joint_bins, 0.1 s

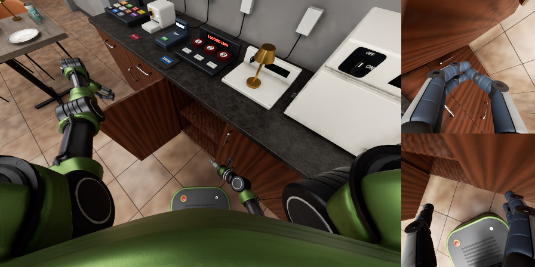R joints -14 -41 116 50 -30 84, 325 -141 603, 52 -4 -85, -37 -91 -18, 126, tips 0 -75 146, 12 74 147, -12 74 147. L joints 30 64 28 -10 -80 -116, 709 542 824, 11 -43 -90, 1 90 -43, 0, tips 0 3 143, 12 -5 146, -12 -5 146. Torso joints 469. Camera 98 0 1457, 47 -1 -88, -3 -100 0

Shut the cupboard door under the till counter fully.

128 128 128 128 128 128 255 128 128 128 128 128 128 128 128 128 128 121 142 128 121 127 0 128 128 128 128 128 128 128 128 128 128
